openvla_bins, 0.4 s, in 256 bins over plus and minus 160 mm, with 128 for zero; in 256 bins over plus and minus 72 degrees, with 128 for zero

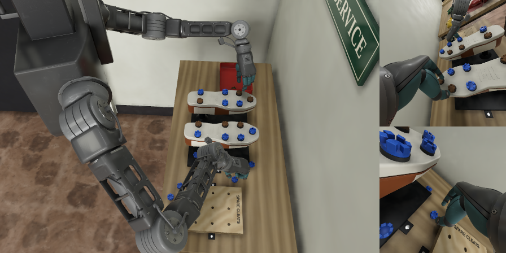R 181 188 1187, 4 61 79, 99 -10 3, 22, tips 15 21 124, 15 73 126, 6 43 74, -10 40 66. L 216 -176 1279, 1 62 79, -29 -75 59, 22, tips 15 -22 124, 15 -73 125, 7 -44 74, -10 -40 66. Base. Camera 1107, -1 -62 -79

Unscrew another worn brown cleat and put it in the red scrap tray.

129 140 147 127 127 129 37 129 132 128 128 124 128 128 128 128 128 128 128 125 143 145 128 128 128 39 128 125 128 128 132 128 128 128 128 128 128 128 128 128 128
